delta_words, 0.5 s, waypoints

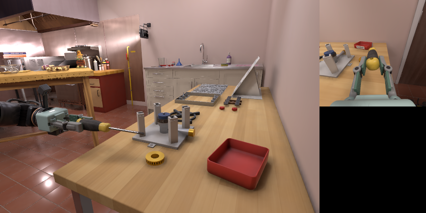R -227 180 463, 95 5 -32, -32 0 -95, 32. Base. Camera 311, -1 28 96, 100 4 0

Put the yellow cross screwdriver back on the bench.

R left 1 down 110 near 1 tipaway 0 close 32 B500500500
